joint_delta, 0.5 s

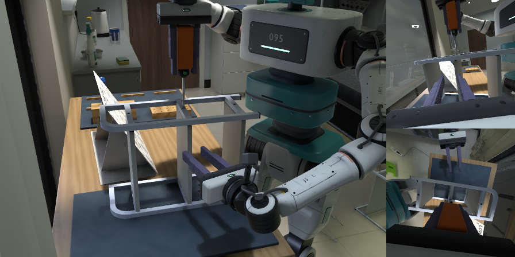R joints 122 23 -93 88 -62 99 5, 434 -78 407, 3 2 -100, 88 -47 2, 42. L joints 65 31 -83 52 -11 82 71, 510 50 232, -23 -97 0, -97 23 -1, 40. Torso joints 382. Base. Camera 1042 621 675, -61 -67 -43, -74 68 0

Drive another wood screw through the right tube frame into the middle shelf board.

R483503489511492484504490 L502496500492500504502500 T499 B500500500
